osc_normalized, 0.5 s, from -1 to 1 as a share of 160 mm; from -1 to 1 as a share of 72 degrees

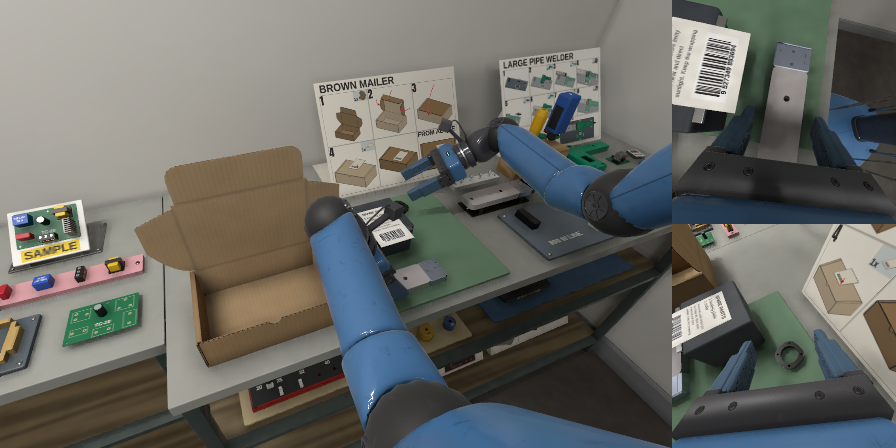R 614 -350 91, 53 63 -57, 77 -64 0, 76. L 471 -122 46, -19 -52 -83, -94 34 1, 74. Base. Camera 215 248 566, 56 -50 -66, -66 -75 1

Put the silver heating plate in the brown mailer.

[0.000, 0.000, 0.000, 0.000, 0.000, 0.000, -0.62, -0.019, -0.063, -0.093, 0.000, 0.000, 0.000, -0.57, 0.000, 0.000, 0.000]
